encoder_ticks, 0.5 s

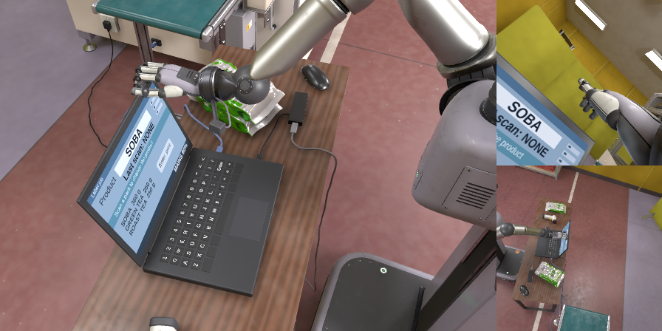R joints 138 -4 32 97 29 43 -32, 633 75 250, 65 17 -74, 75 5 66, 0, tips 54 81 67, 19 68 89, 4 73 96, -11 67 89. Torso joints 649. Camera 217 588 858, 24 -57 -79, -92 -39 0
3622,2008,2411,3151,2379,2543,1680,0,54,81,67,19,68,89,4,73,96,-11,67,89,649

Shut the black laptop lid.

3544,1983,2391,3034,2368,2503,1669,0,54,80,67,20,68,88,4,70,93,-11,66,88,649
